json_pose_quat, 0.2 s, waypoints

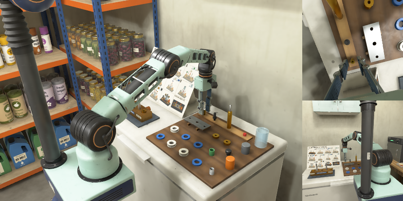R 692 168 54, -1 0 -100, -100 1 1, 35. Base. Camera -235 -722 784, 50 73 -46, 81 -59 -7
{"arm": {"position": [0.692, 0.168, 0.054], "rotation": [0.003, 0.705, -0.709, -0.002], "gripper": 0.035}, "base": [0.000, 0.000, 0.000]}

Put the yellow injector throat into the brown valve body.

{"arm": {"position": [0.691, 0.168, 0.054], "rotation": [0.003, 0.704, -0.710, -0.002], "gripper": 0.000}}
